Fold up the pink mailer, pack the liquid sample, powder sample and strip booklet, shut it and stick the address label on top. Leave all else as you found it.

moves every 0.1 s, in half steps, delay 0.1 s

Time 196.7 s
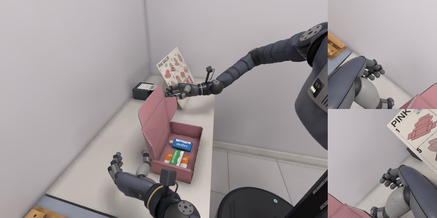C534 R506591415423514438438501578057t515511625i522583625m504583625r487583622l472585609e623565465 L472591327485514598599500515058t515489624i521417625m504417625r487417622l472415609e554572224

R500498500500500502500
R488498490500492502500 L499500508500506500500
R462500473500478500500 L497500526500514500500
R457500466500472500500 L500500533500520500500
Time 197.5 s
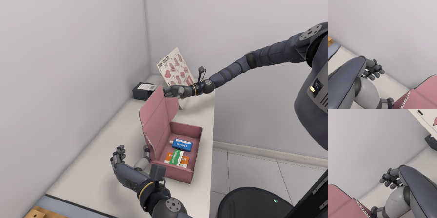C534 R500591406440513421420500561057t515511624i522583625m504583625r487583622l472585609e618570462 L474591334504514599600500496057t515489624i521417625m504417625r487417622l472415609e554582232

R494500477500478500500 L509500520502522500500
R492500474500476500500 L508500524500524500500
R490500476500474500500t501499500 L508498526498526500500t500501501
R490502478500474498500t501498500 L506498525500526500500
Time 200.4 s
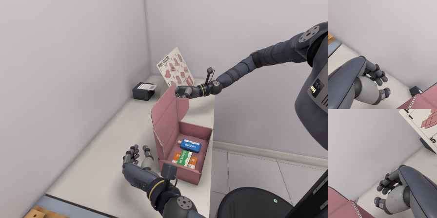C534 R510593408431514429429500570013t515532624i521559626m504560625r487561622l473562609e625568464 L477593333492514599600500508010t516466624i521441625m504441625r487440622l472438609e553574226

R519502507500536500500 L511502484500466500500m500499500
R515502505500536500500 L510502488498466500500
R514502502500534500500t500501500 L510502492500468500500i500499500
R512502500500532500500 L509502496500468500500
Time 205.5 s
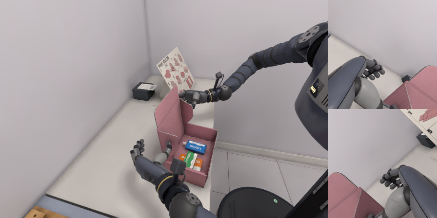C534 R514593397435513425425500566068t516500622i521583626m504583625r488583622l472586609e624569463 L486593339516514598599500484068t517501623i521417625m504417625r488417622l472414609e561590235

R484498489500462500500t499507500 L497502518502536500500t498491500
R485500483500466500500t499505500 L499498518502534500500t498494500
R490504488502474498500t499504500 L501498514500526500500t498495500
R494506499502482498500t500503500 L502498513500518502500
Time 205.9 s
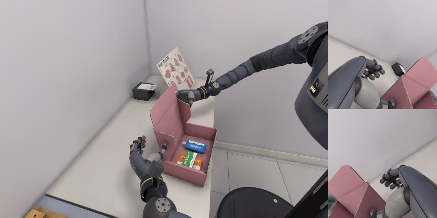C534 R511593393457513411410500544060t515508623i521583626m504583625r488583622l472586609e626580457 L487593342540513591591500459059t515491623i521417625m504417625r488417622l472414609e555593244

R496504501500486500500t499504500 L502500511500516502500t499496500
R492502497500484500500 L502500511500518500500
R493500493500484500500t500504501 L500500510498516500500t500498501
R495498495500490502500 L499502508498508500500
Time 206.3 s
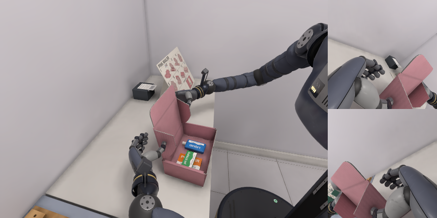C534 R510593393469514406405500532058t515510623i521583626m504583625r488583622l472586609e626590449 L488593344552514584585500447056t514488623i521417625m504417625r488417622l472414609e550592249

L501500504500502500500
hold
hold
hold
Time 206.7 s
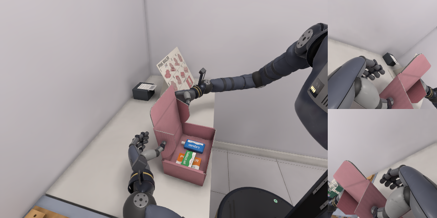C534 R510593393471514405404500529056t514512624i521583626m504583625r488583622l472586609e625591448 L488593344554514583584500445056t514488624i521417625m504417625r488417622l472414609e550592250

R495498493500486498500t501506501i500496500m500495500r500495499l500496500 L503498507500508500500t501494500i500505500m500505500r500505500l500504500
R494496489500474498500t501505501 L506498513500516500500
R494496489500478500500t501500501i500496500m500495500r500495500l500496500 L508498514500514500500i500505500r500505500l500504500
R498498489t501497500i500495500m500495500r500495500l500496500 L508500510t502496500i500505500m500505500r500505500l500504500
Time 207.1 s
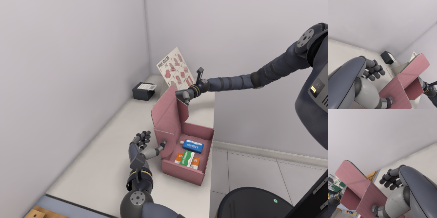C534 R510593391483514402402501517048t514516625i521579626m504579625r488578621l472582609e620592446 L489593346560514579579500439048t513484624i521422625m504421625r488421622l472418609e547591253

R502498488i500495500m500495500r500495500l500496500 L513500506t502501500i500505500r500505500l500504500
R502500486500504500500i500494500m500495500r500495500l500496500 L515498507500498500500i500505500m500504500r500505500l500504500
R500500488i500494500m500495500r500495500l500496500 L513498508500496500500i500505500m500504500r500505500l500504500
R500502490500506500500i500493500m500495500r500495500l500496500 L510500510500494500500i500505500m500504500r500505500l500504500
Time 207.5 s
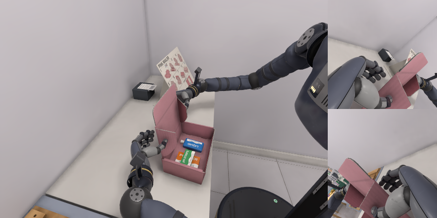C534 R510593389484514402401500516046t514512624i521573626m504573625r488572621l472577609e620592446 L491593347561514578579500439043t514485624i521427625m504426625r488427622l472423609e548592252

R498502489500508500500i500493500m500495500r500495500l500496500 L509500508500492500500i500505500m500504500r500505500l500504500
R498502489500508500500i500493500m500495500r500495500l500496500 L509500508500490500500t501500501i500505500m500504500r500505500l500504500
R497500491500510500500i500493500m500495500r500495500l500495500 L509500508500490500500i500505500m500504500r500505500l500505500
R497502491500510500500i500499500m500495500r500495500l500495500 L506500509500490500500i500505500m500504500r500505500l500505500
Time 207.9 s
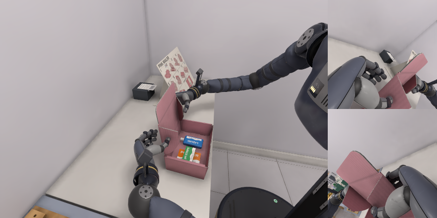C534 R509593387479514403402500521040t515511625i521565626m504566625r488566621l472572609e621592447 L492593349556514582583500443038t514486624i521434625m504431625r488433622l472428609e551593250

R497500491500510500500i500501499m500495500r500495500l500495500 L506502509500490498500i500505500m500504500r500505500l500505500
R497502493500510500500m500495500r500495500l500494500 L507502507500490500500i500505500m500504500r500505500l500505500
R497500495500510500500t500504500i500498500m500499500r500495500l500494500 L505502507500490500500i500505500m500504500r500505500l500506500
R497502493500508500500t501516498i500491498m500497498l500493500 L504502509500492500500i500505500m500504500r500505500l500506500
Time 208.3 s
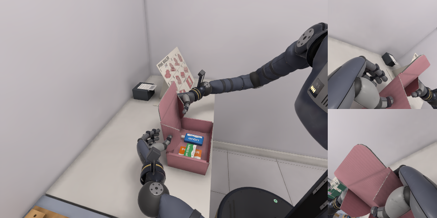C534 R508593385472514405404501529037t515512625i521565625m504561626r488560622l472565609e622590448 L493593350550514586586500450033t515486625i521440625m504436625r488440622l472435610e554594248

R497502495500508500500t502528495i499485496m500495497 L503502509500492500500i500505500m500504500r500505500l500506500
R498502498500508500500t503533491i499483494m500492496r500495498 L501502506500490500500i500506500m500504501r500505500l500506500
R498502498500508500500t502524493i499485494e498488510 L499502504500492500500i500506500m500505501r500505500l500506500
Rt500515495i500482493m501492498l500494500 L502500502500494500500m500505500r500504500l500506500
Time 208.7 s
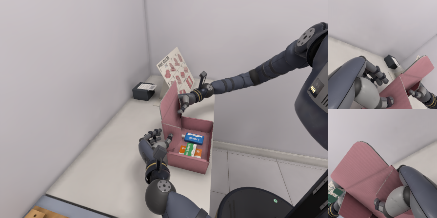C534 R508594385465514407406500535001t517539620i520553623m504555622r488555621l472559609e621587451 L494594352544514588589500455029t515487625i521446626m504441626r488446622l472442610e555595248

R501500496500502500500t499509497i500484494m501493499 L500500502m500506499
Rt500512496i497483494m500493499l501493500 Lt501489499i500503499m500502499
Rt498517494i493485494m500493499l501494500 Lt501477497i499507497m500503498
Rt499519493i493485494m500493499 L500500502t503466493i499512494m501506497
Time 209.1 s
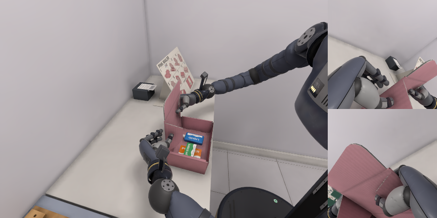C534 R507594385463514408407501537000t518536621i525549623m504550622r488554620l472552610e621587451 L493594352543514589590500457021t514485625i521451625m504447625r488449622l472447610e556595247

Rt500520493i496483493m501492498 Lt504463488i498517491m501508496r500504500l500503500
Rt501521492i497481492m501491496 Lt504472490i498516493l500504500
Lt502481494m500504499
Lt502489497i498515493m500502501
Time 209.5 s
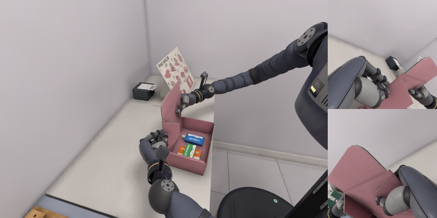C534 R507594385463514408407500537000t516536622i521549625m506549624r488554620l473549610e621587451 L493594352543514589590500457000t515466622i521453625m505454621r488452622l472450610e556595247

Lt501492498i498512494m500500501
Lt501497500i499509496m500498502
Rt500522491m498491495 Lt501502501i500504498m499496502
hold
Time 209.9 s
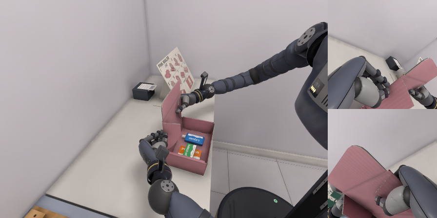C534 R507594385463514408407500538000t517536622i521548625m507548624r488554620l473549610e621587451 L493594351543514589590500457000t515469623i521456624m505454623r488453622l472451610e556595247

Lt501498499i499501499
Li499500500
Rm501490494
L503500505t501497500
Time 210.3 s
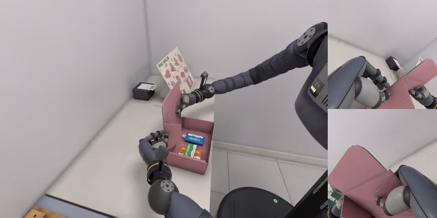C534 R507593385463513408407500538000t516536622i521548625m504548624r488554620l473549610e621586451 L493594351543514589590500457002t515471623i520456623m504451624r488453622l472451610e556595247

L509500497500496500500t500499500
L516500493t500501500i500499500m500499500r500499500l500499500e510498479
Rt501521492i498483491m502489493 L514500499500502500500t500503500i501496501m500498500r500497500l500497500e502498490
L509500506500510500500t500504500i501496500m500496500r500496500l500496500e493500507
